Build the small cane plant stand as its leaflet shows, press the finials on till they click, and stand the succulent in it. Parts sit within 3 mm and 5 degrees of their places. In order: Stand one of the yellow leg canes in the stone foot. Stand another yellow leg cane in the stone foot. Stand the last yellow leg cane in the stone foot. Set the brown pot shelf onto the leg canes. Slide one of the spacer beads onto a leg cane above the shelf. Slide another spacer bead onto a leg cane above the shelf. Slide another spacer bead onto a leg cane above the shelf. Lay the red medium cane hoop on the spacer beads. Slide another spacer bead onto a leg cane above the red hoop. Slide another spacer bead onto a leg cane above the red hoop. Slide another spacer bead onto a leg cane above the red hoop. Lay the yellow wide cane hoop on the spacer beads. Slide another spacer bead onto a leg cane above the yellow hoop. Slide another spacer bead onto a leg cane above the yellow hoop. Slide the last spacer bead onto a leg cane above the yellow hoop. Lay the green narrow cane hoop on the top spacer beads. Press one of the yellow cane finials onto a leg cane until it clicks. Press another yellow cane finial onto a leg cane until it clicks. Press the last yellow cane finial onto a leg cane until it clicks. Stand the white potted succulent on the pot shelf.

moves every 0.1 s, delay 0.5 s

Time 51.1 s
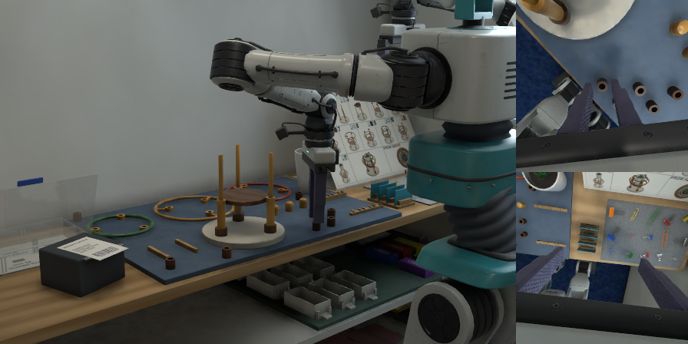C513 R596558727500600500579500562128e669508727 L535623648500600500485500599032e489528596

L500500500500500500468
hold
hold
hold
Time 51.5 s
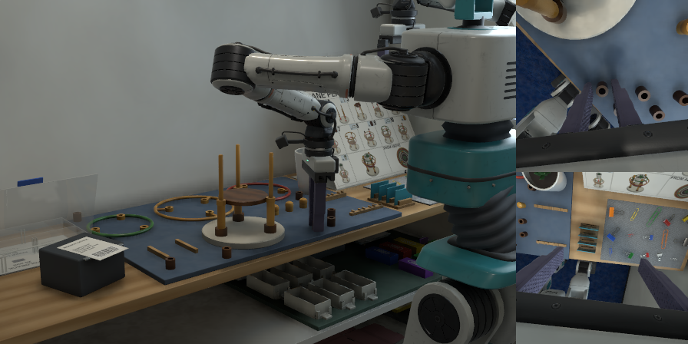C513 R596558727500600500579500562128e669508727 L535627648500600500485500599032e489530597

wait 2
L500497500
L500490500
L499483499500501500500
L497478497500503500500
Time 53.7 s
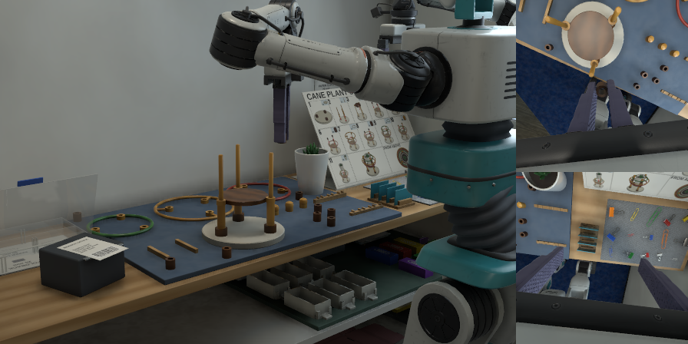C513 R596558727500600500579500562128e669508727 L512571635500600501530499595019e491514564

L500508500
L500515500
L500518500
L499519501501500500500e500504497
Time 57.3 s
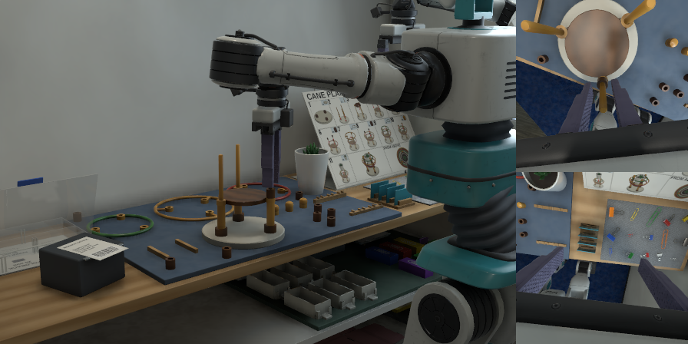C513 R596558727500600500579500562128e669508727 L508595633499600501533499594033e490523560

L534522530503514504500
L529523534503513504500
L523524537503511504500
L513524539503507503500
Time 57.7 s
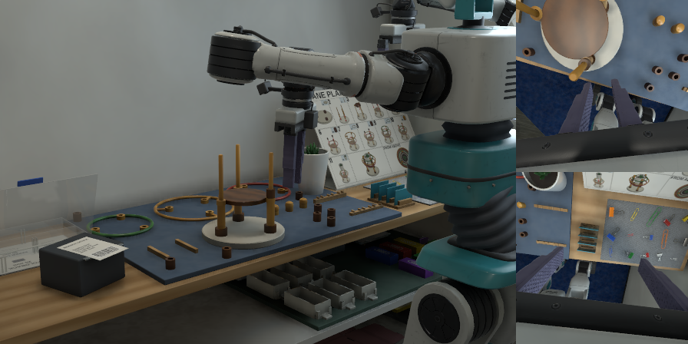C513 R596558727500600500579500562128e669508727 L521598636495600503544499590033e489521566

L504523539502504501500
L498518531501503500500
L495511520
L495505510
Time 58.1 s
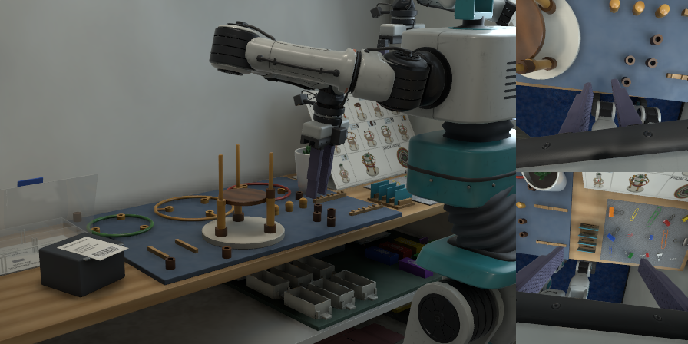C513 R596558727500600500579500562128e669508727 L535608649488599508561500579033e489520592

hold
hold
hold
L500506500
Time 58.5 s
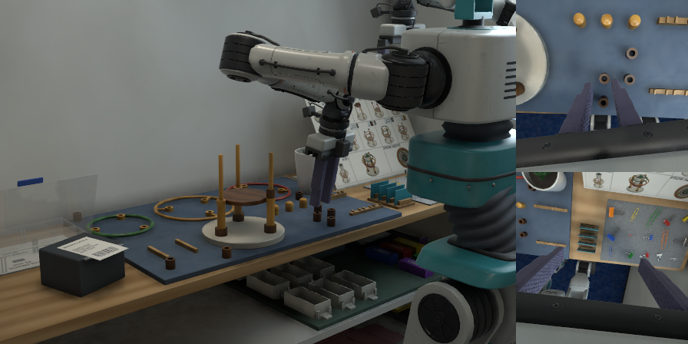C513 R596558727500600500579500562128e669508727 L537617663487599511566501575033e493525609

L500512500
L499515501e501504504
L499515501e502505505
L500513500
L500510499
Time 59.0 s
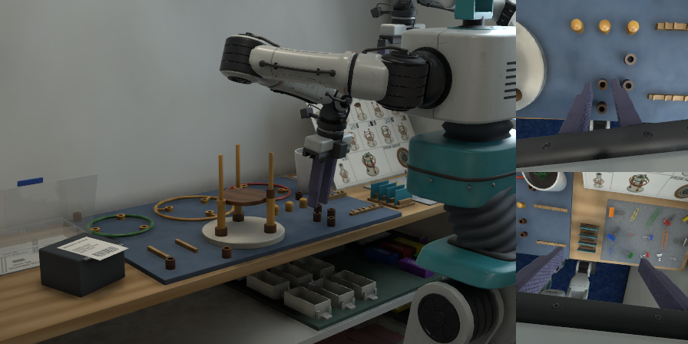C513 R596558727500600500579500562128e669508727 L537618665487599511566500575033e493526610

L500505500
hold
hold
L500500500500500500468
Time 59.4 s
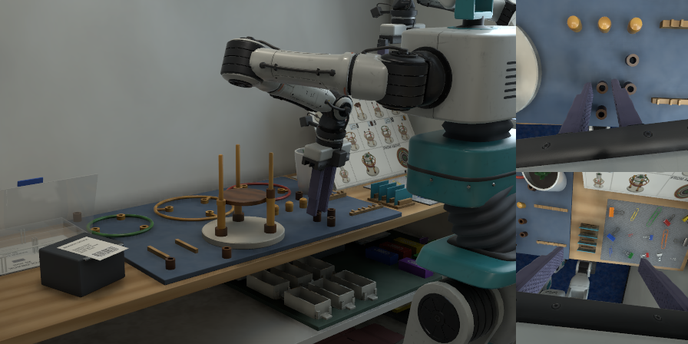C513 R596558727500600500579500562128e669508727 L536624665487599511566500575033e493529611

hold
hold
hold
hold
hold
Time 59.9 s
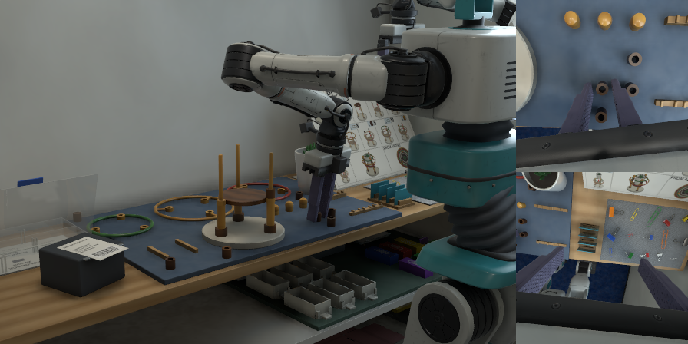C513 R596558727500600500579500562128e669508727 L537627665487599511566500575033e494530612

L500499500
L500493500
L498485500
L493478498500501500500
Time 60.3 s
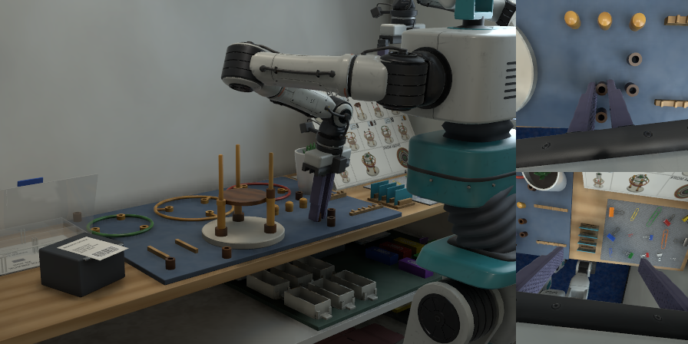C513 R596558727500600500579500562128e669508727 L537627665487599511566500575019e494530612

L486472496
L477464494500502500500
L471458493500503500500
L468457492500503501500
L466458492499503501500
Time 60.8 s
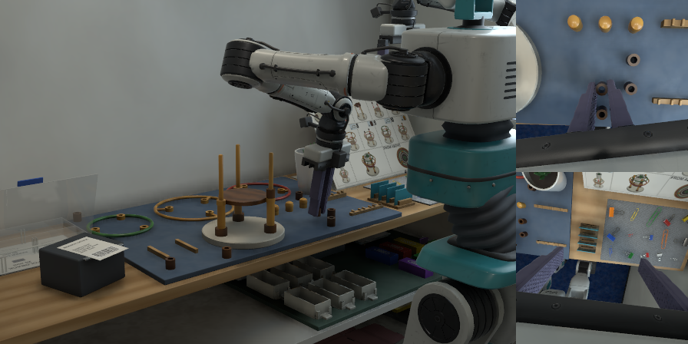C513 R596558727500600500579500562128e669508727 L536622665487599512566500575019e493529611

L465459492499503500500e499485466
L464460491499503500500e501487469
L462461491500503501500
L461463491500503501500
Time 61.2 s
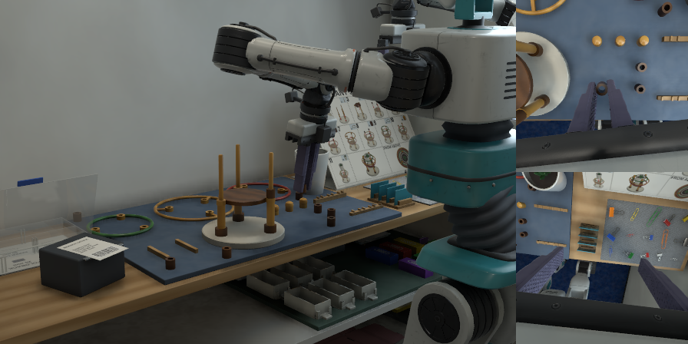C513 R596558727500600500579500562128e669508727 L525606662488598513569499572019e490521598

L460466490499503500500
L461470490499502500500
L470478493500501501500
L480486496500501501500
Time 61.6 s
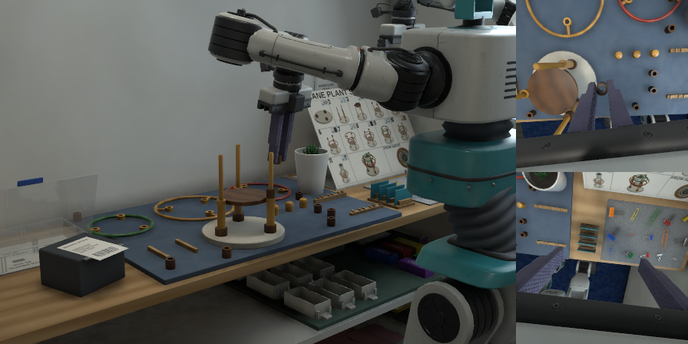C513 R596558727500600500579500562128e669508727 L510588659489599513573499569019e489514582

L490494498
hold
L500500500
hold
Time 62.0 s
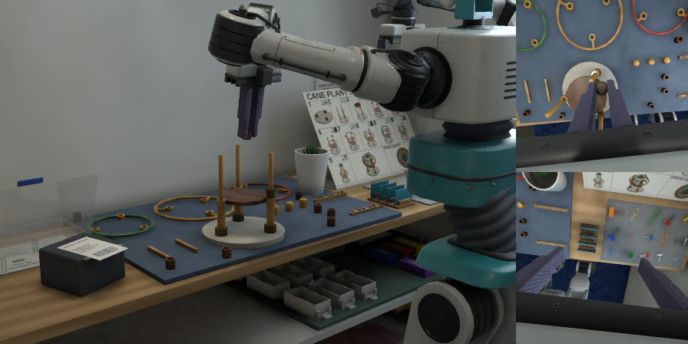C513 R596558727500600500579500562128e669508727 L493573655490599513575499566019e490514572

L500501500
L501508500
L501514500
L500515500
L500513500e500501499
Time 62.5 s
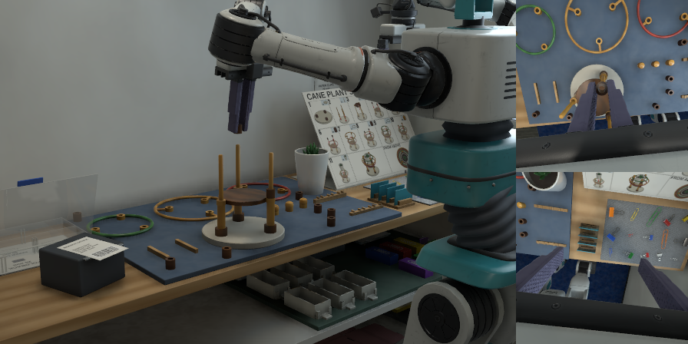C513 R596558727500600500579500562128e669508727 L489571654489598513576500565019e490513571

L500512500
L500512500
L500519500
L500526500
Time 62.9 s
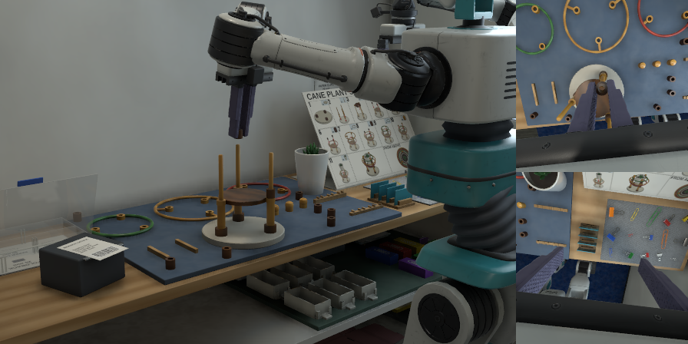C513 R596558727500600500579500562128e669508727 L489575654489599513576500565019e490514571

L500533500
L500535500
L500533500
L500529500
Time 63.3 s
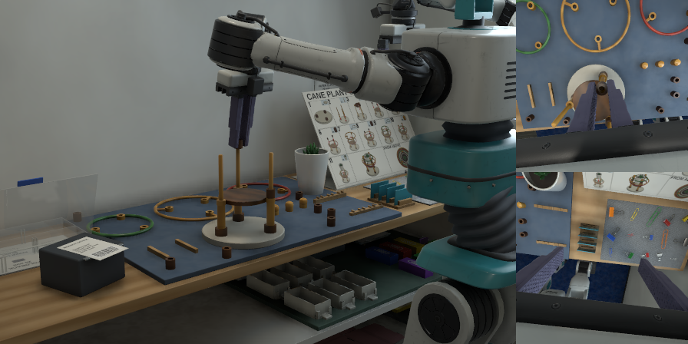C513 R596558727500600500579500562128e669508727 L489580654489598513576500565019e489516571

L500521500e499504501
L500512500e500499503
L500505500e500500501
hold
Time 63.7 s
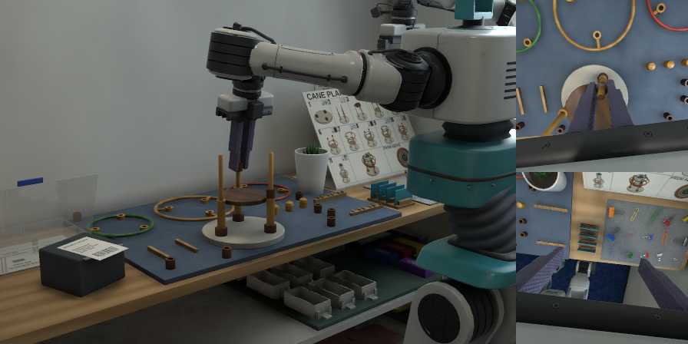C513 R596558727500600500579500562128e669508727 L489595654489599513576500565019e488520571

hold
L500500500500500500514
hold
hold
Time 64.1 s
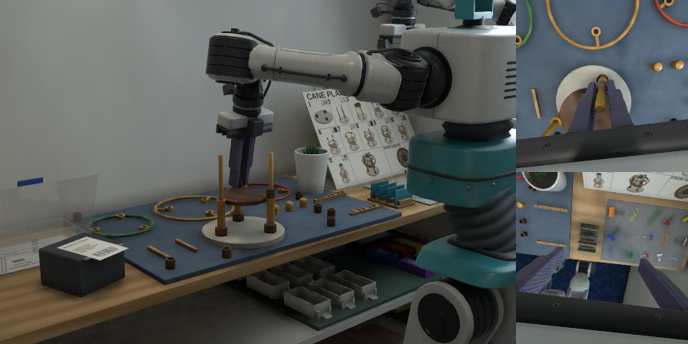C513 R596558727500600500579500562128e669508727 L489603654489599513576500565019e488522572

hold
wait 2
L500499500
L500494500
L501488499
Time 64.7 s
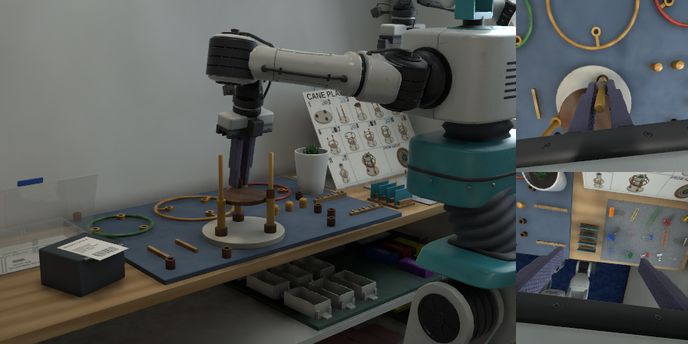C513 R596558727500600500579500562128e669508727 L489603654489598513576500565022e488523572

L504484496
L510484492
L524488486
L536495484
L542506491499501499500
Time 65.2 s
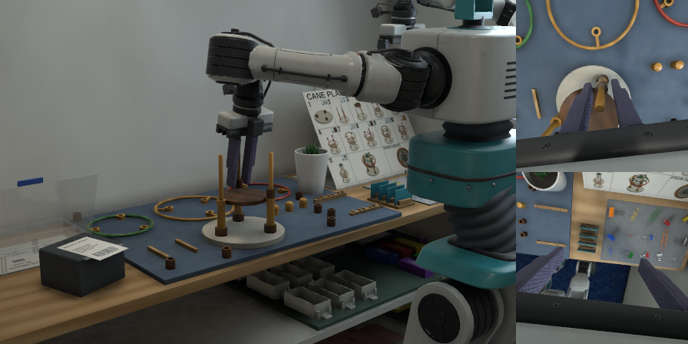C513 R596558727500600500579500562128e669508727 L489602654489598513576500565033e488523572

L544516502498501498500e497497521
L542523512497501498500e496497537
L538526519498501498500e497501544
L537526523498502498500e500505550
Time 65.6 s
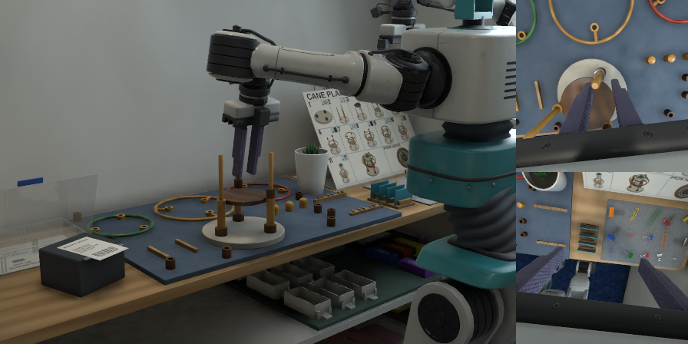C513 R596558727500600500579500562128e669508727 L495596651489598514576500565033e489521568

L537523524498502498500e504505552
L538520526499501498500e507507550
L538518527e510508548
L537516528500501498500e515508548
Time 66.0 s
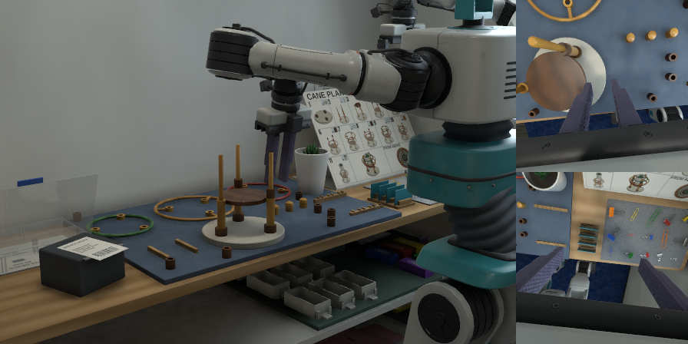C513 R596558727500600500579500562128e669508727 L513601650490599511576500565033e488520576

L534513526499501498500
L525509519
L516505512
L507502506
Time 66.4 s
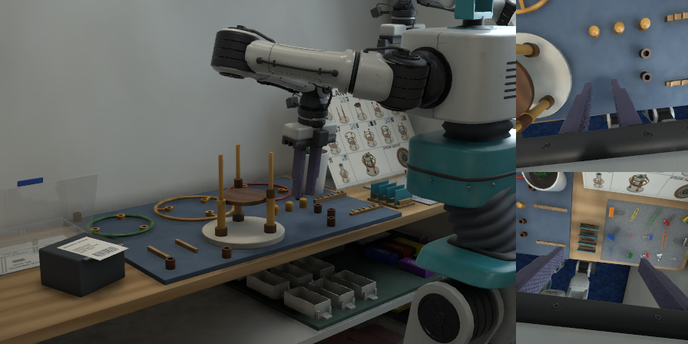C513 R596558727500600500579500562128e669508727 L530612660492599508578501563033e490523599

hold
hold
hold
L500506500
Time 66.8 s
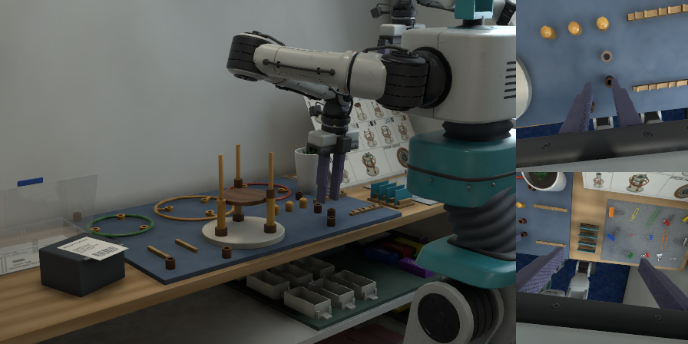C513 R596558727500600500579500562128e669508727 L544618671494600506578501563033e497526617

L500513500
L500516500
L500515500
L500513500
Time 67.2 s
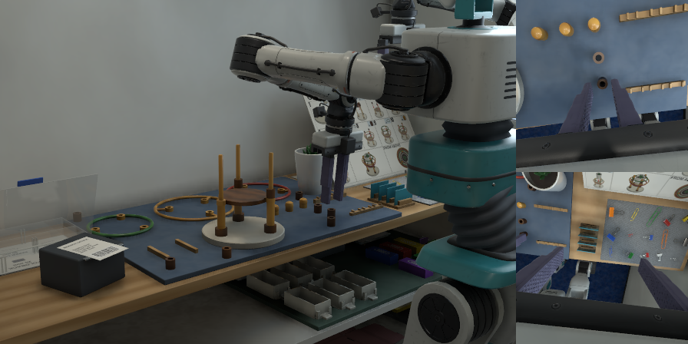C513 R596558727500600500579500562128e669508727 L546618672494600507578500562033e498527619

L500511500
hold
hold
L500500499500500500468
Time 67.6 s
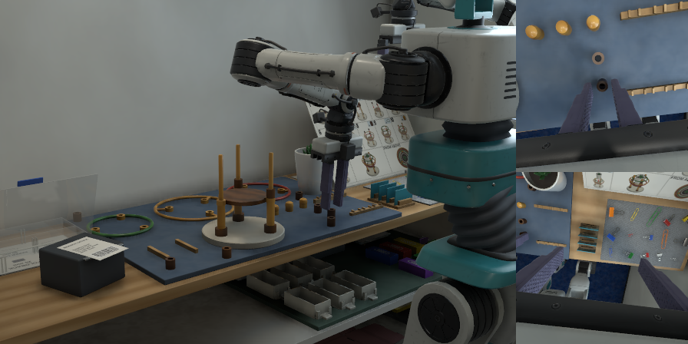C513 R596558727500600500579500562128e669508727 L546623672495600507578500562033e498529620

hold
L500500500
hold
hold
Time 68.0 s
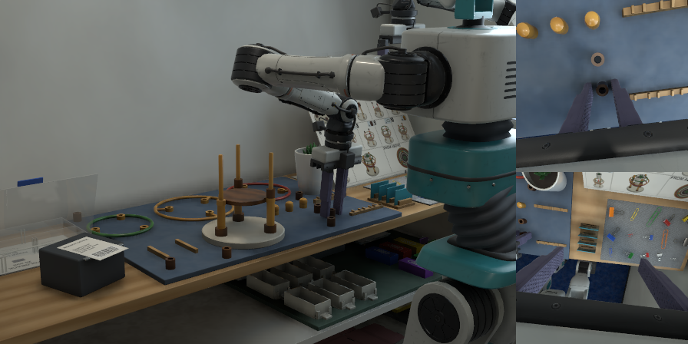C513 R596558727500600500579500562128e669508727 L546627673494600507578500562033e498532621

hold
L500499500
L500493500
L498486498
L492481494
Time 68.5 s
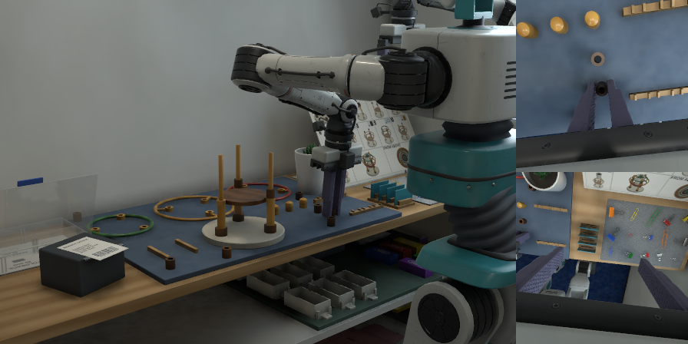C513 R596558727500600500579500562128e669508727 L546627672494600507578500563019e498532621

L484479489
L474476482
L466472476
L462469474499499500500
L462469473e490485450
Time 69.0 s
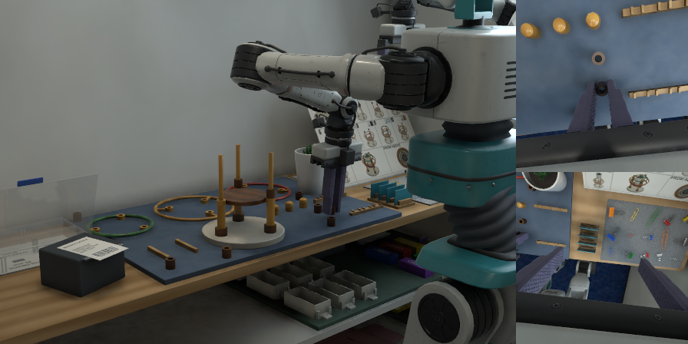C513 R596558727500600500579500562128e669508727 L546624672494600507578500562019e498530620

L462470473e494487450
L462470473499499500500e498491452
L462470473e500496452
L462470474e503497457
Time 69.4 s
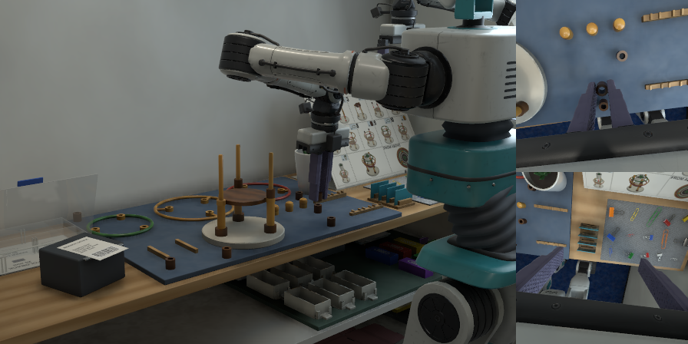C513 R596558727500600500579500562128e669508727 L535613665495600508578499562019e491524605

L461470474499499501500
L461470474
L462469474
L462469474499499501500
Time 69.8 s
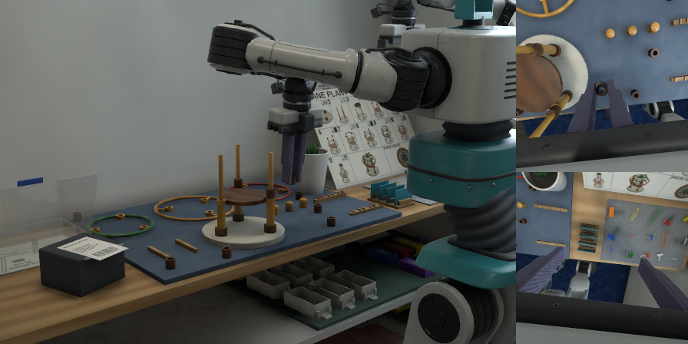C513 R596558727500600500579500562128e669508727 L518600653495600507577499563019e488519582

L462470474
L464473475499499500500
L473479481
L482486489
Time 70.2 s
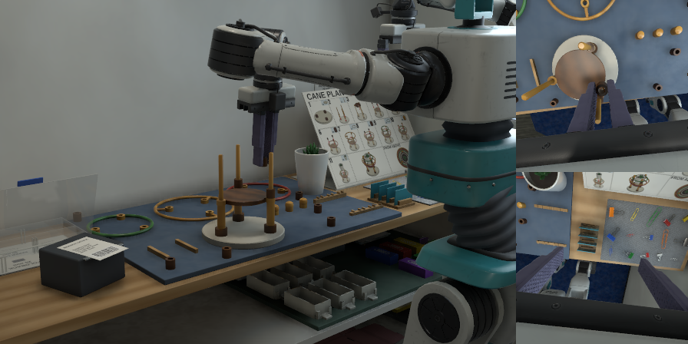C513 R596558727500600500579500562128e669508727 L501586642495600507577499564019e490519563

L491493495
hold
hold
hold
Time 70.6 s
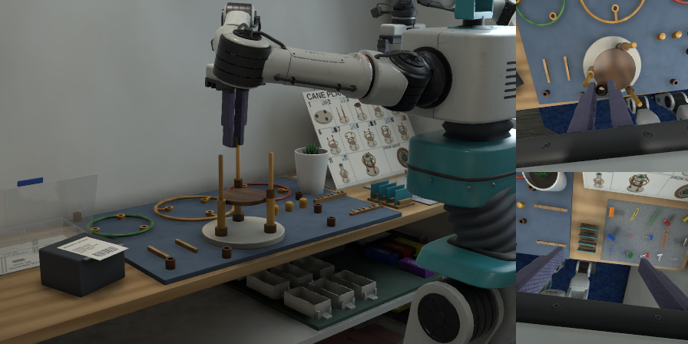C513 R596558727500600500579500562128e669508727 L485573631495600507576499565019e493521553

L500507501
L500513500
L500517500
L500517500
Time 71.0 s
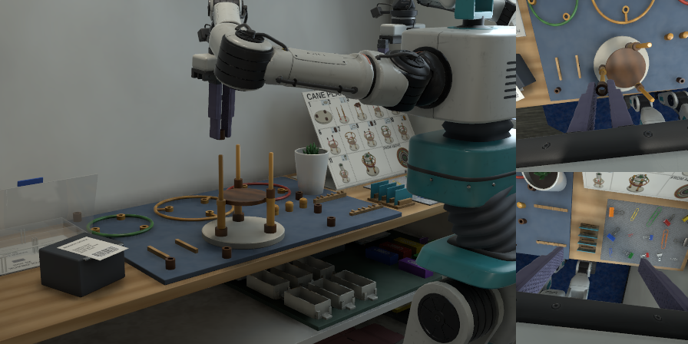C513 R596558727500600500579500562128e669508727 L480569628495600507576500565019e493521551

L500514500
L500511500
L500511500
L500513500
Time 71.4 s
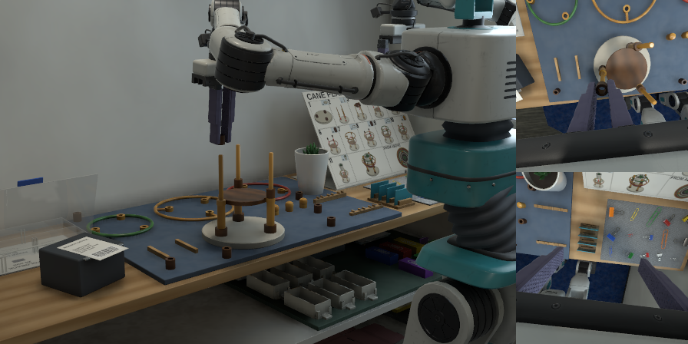C513 R596558727500600500579500562128e669508727 L480573628495600506576500565019e493522551

L500521500e501503497
L500529500e501503497
L500532500
L500533500
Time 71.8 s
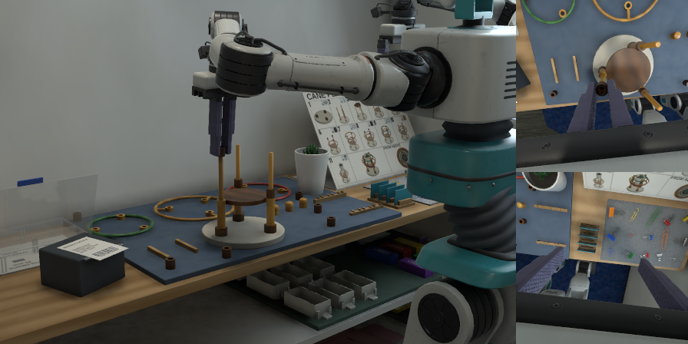C513 R596558727500600500579500562128e669508727 L480579628495600506576500565019e493524550

L500530500
L500524500
L500517500
L500510500
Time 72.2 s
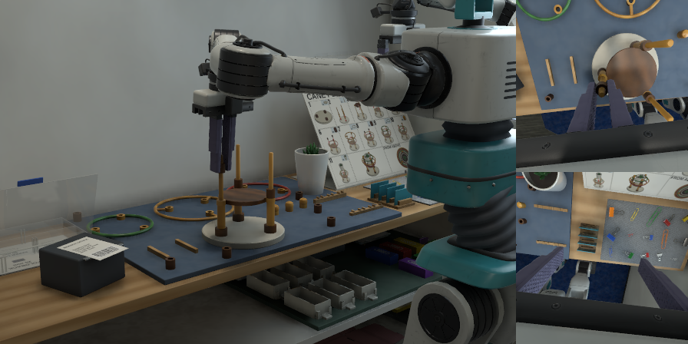C513 R596558727500600500579500562128e669508727 L480589628495600506576500565019e493525549

L500505500
hold
hold
hold
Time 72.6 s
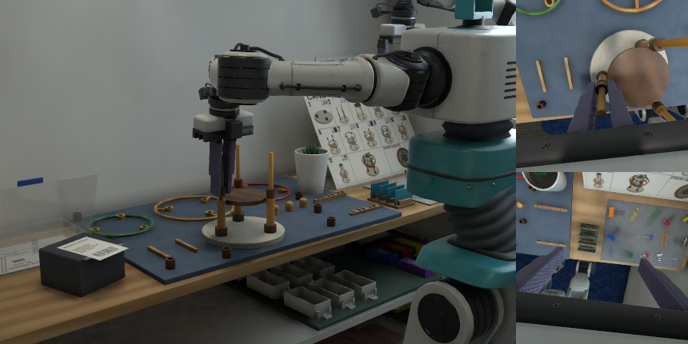C513 R596558727500600500579500562128e669508727 L480602628495600506576500565019e493528549

L500500500500500500513
hold
hold
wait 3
L500496500
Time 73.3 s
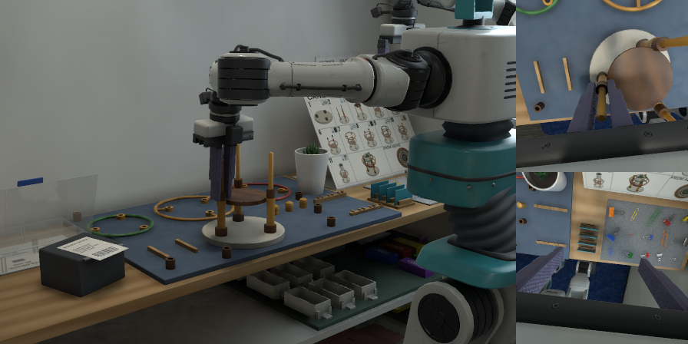C513 R596558727500600500579500562128e669508727 L480603628494600507576500565019e493529549

L500487500
L499476501500499500500
L497466502500498500500
L492460510500495500500
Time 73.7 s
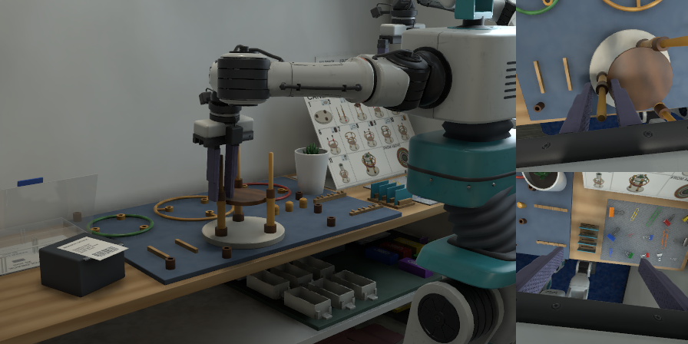C513 R596558727500600500579500562128e669508727 L480603628494600507576500565032e493529549

L485459521499490499500e492479526
L485466533499486498500
L492476543499484499500
L503491549499485499492
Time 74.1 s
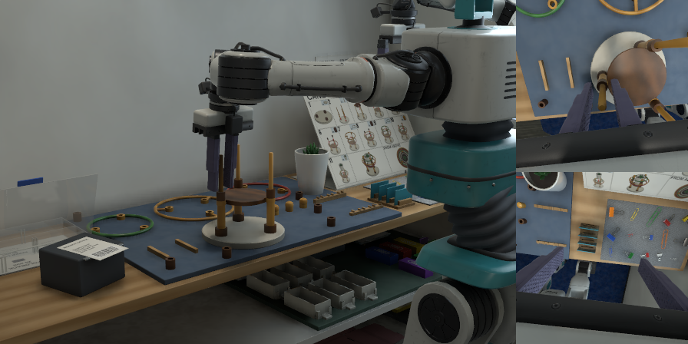C513 R596558727500600500579500562128e669508727 L480596628494600507575500566032e493528549

L512506550500487499500
L516517548501488500500
L519524544501489500500e501497542
L520528542500487499500e503501542
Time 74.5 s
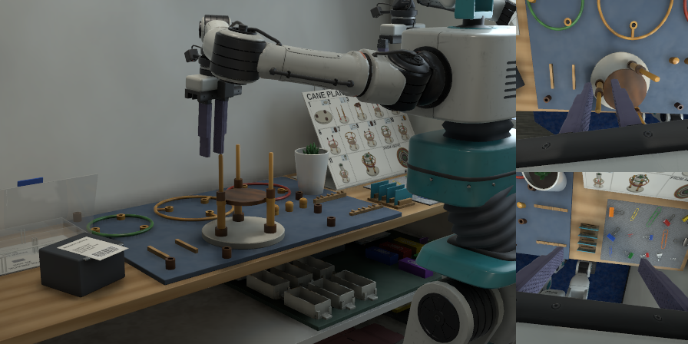C513 R596558727500600500579500562128e669508727 L475580639495600505563499577032e491520559

L521530540500484499500e504507542
L521532539501482499500e506509542
L521533539501482499500e508513540
L522534538500483499500e511516541
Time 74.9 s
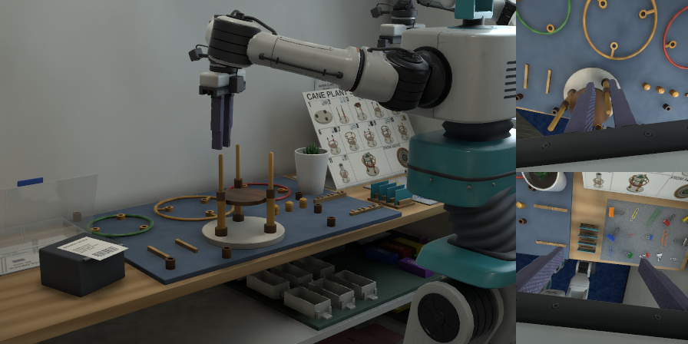C513 R596558727500600500579500562128e669508727 L480583661496600503546499589024e489516581

L522535538500483499500e514518540
L521535537501483499500e517518540
L521534536501484499500
L517529530501487499500
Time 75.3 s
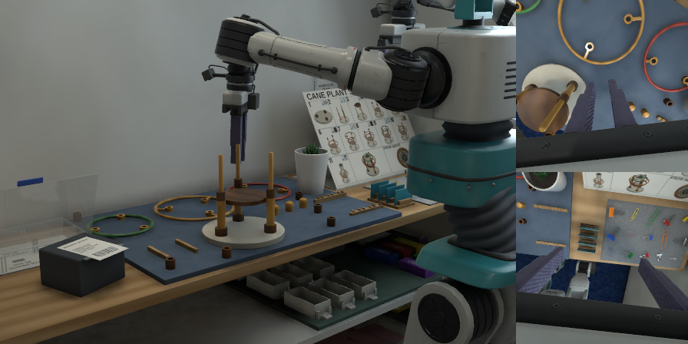C513 R596558727500600500579500562128e669508727 L490596678497600501523500597024e491517601

L512521521501491499500
L506512512501495500500
L502505505
L500501501
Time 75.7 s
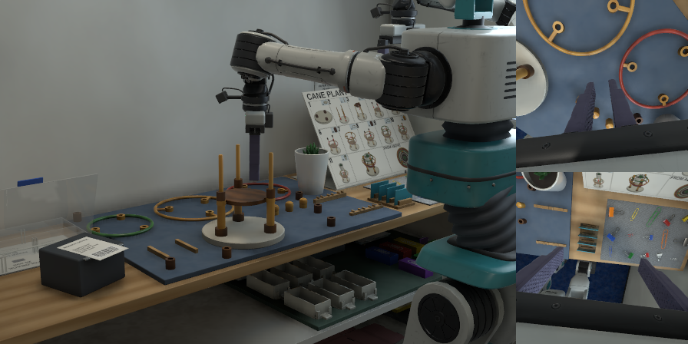C513 R596558727500600500579500562128e669508727 L500611694499600500497500600024e498525619

hold
hold
hold
L500506500
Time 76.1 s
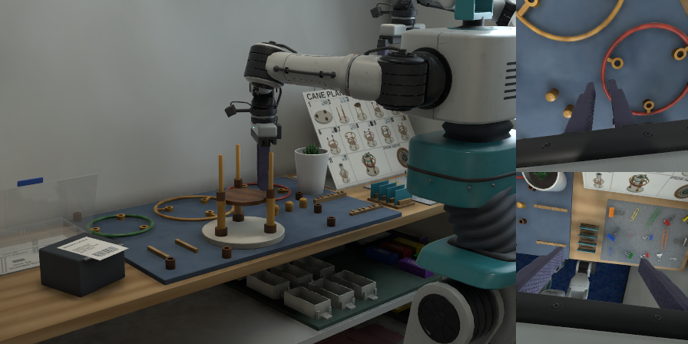C513 R596558727500600500579500562128e669508727 L505619703500600500485500599024e505532630

L500513500
L500516500
L500515501
L500514501
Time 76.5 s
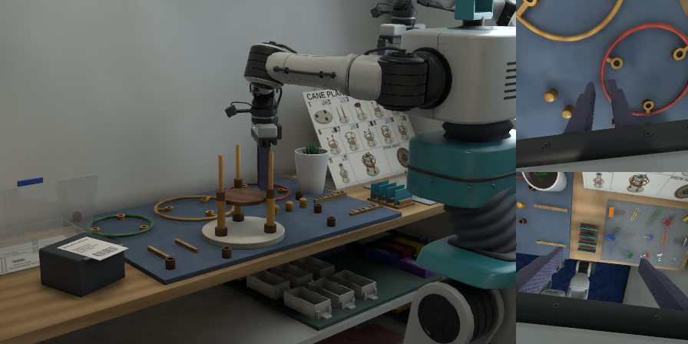C513 R596558727500600500579500562128e669508727 L505619703500600500485500599024e505532630

L500511500
L500505500
hold
hold
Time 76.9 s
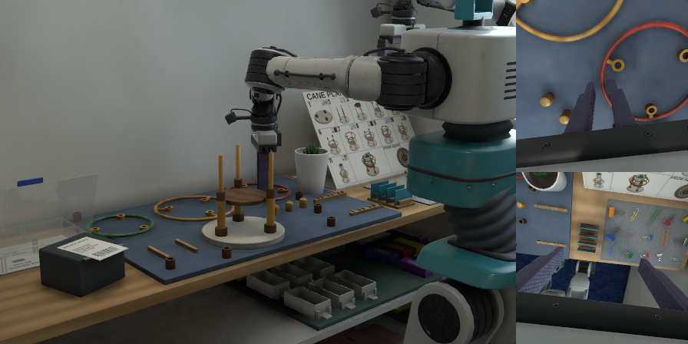C513 R596558727500600500579500562128e669508727 L505624703500600500485500599024e505534630

L500500500500500500476
hold
hold
hold
